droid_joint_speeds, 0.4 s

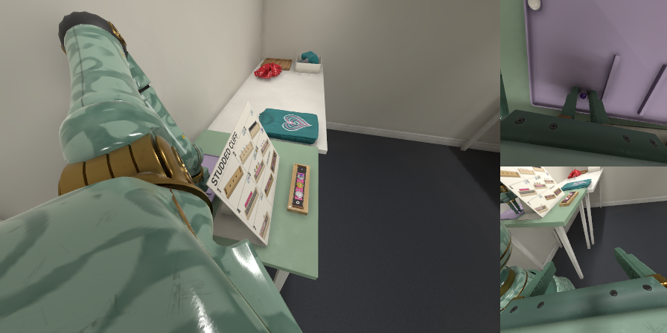R joints -39 41 11 129 -93 52 -94, 276 -215 70, 42 81 -42, 89 -45 3, 110. L joints 14 112 -78 125 62 -25 -1, 146 499 16, 0 0 -100, 74 67 0, 22. Torso joints 330. Base. Head 60 45. Camera 109 71 569, 35 62 -70, 87 -50 0

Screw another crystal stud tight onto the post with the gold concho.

[0.00, 0.00, 0.00, 0.00, 0.00, 0.00, 0.00, 0.00, 0.00, 0.02, 0.01, 0.02, 0.01, 0.00, 0.00, 0.80, 0.000, 0.000, 0.000, 0.000, 0.00, 0.00]
